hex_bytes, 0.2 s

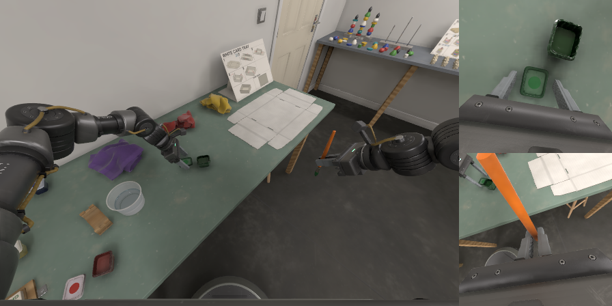R 302 441 361, -43 74 51, 77 0 64, 10. L -205 624 516, 40 91 10, 25 0 -97, 74. Base. Head 0 48. Camera 641, 0 74 67, 100 0 0

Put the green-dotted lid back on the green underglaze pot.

800800800800800800FF88007FC8077F881B7FEB14800800800800800
